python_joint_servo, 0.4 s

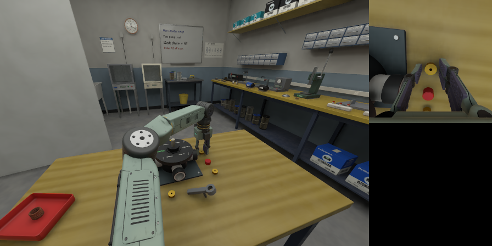R joints 6 111 100 65 66 90 -64, 713 -398 21, 0 0 -100, -10 -99 0, 39. Torso joints 566. Base. Camera 238 -43 468, 80 -42 -43, -46 -89 0
arm.servo_j([0.108, 1.945, 1.745, 1.141, 1.159, 1.574, -1.117])
arm.gripper.move(0.039)
torso.move(0.566)
base.move(0.000, 0.000, 0.000)

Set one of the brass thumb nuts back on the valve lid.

arm.gripper.move(0.019)
